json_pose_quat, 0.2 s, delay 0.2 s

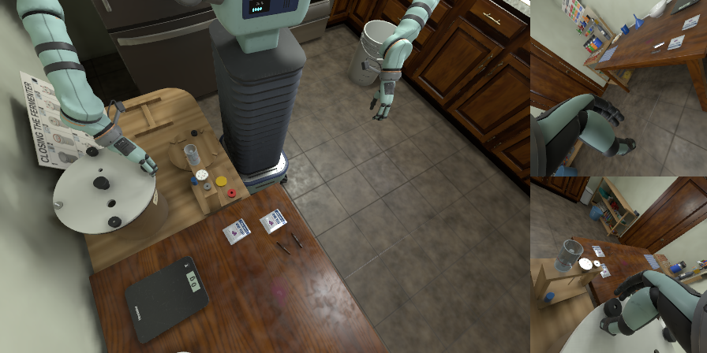R 370 -497 239, 0 0 -100, 84 55 0, 42, tips 12 12 104, 18 67 105, 3 67 105. L 411 288 222, 0 0 -100, -97 26 0, 32, tips 13 -17 104, 17 -61 105, 3 -62 105. Base. Camera 788 -346 868, -38 23 -90, 38 92 7
{"right": {"position": [0.370, -0.497, 0.239], "rotation": [0.002, -0.476, -0.879, -0.001], "gripper": 0.042, "thumb": [0.012, 0.012, 0.104], "index": [0.018, 0.067, 0.105], "middle": [0.003, 0.067, 0.105]}, "left": {"position": [0.411, 0.288, 0.222], "rotation": [0.002, 0.608, -0.794, -0.001], "gripper": 0.032, "thumb": [0.013, -0.017, 0.104], "index": [0.017, -0.061, 0.105], "middle": [0.003, -0.062, 0.105]}, "base": [0.000, 0.000, 0.000]}

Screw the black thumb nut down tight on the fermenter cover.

{"right": {"position": [0.370, -0.498, 0.237], "rotation": [0.003, -0.476, -0.879, -0.001]}, "left": {"position": [0.411, 0.288, 0.223], "gripper": 0.033, "thumb": [0.013, -0.016, 0.104]}}
